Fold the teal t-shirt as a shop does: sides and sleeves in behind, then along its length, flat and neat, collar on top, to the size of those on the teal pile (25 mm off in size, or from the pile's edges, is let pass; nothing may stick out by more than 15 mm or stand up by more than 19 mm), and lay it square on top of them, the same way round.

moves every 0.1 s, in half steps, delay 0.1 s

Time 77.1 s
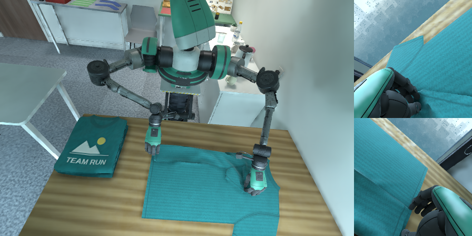C550 R498688355500600501498501400040t515520624i521574625m504574625r488575622l473577609e422623417 L612700310500600501502499600003t515463625i521444626m504444625r487444621l472442609e627610406

hold
hold
hold
L502498496t500504500i500496500m500495501r500495500l500496500
L501498492t500502500i500498500m500498501r500498500l500498500
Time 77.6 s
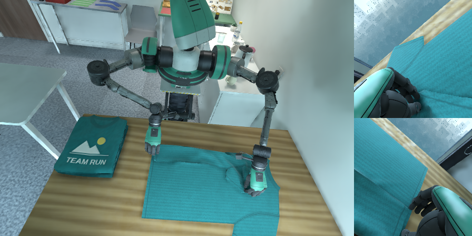C550 R498688355500600501498501400040t515520624i521574625m504574625r488575622l473577609e422623417 L612700310500600500502500600004t515463625i521444626m504444625r487444621l472442609e627610406

L499498491t500507500i500493500m500493501r500493500l500493500
L499498491t500501500i500499500m500499500r500499500l500499500
L499496491t500506500i500494500m500494500r500494500l500494500
L501498492t500501500i500499500m500499500r500499500l500499500
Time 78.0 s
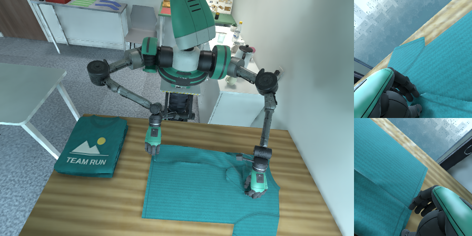C550 R498688355500600501498501400040t515520624i521574625m504574625r488575622l473577609e422623417 L612700308500600500502500600013t515467625i521439626m504439626r487438621l472437609e626612405

L501500492t500506500i500494500m500494500r500494500l500494500
L501502492t501508500i500492500m500492500r500492500l500492500
L500504496r500493500
L501504498e492498494
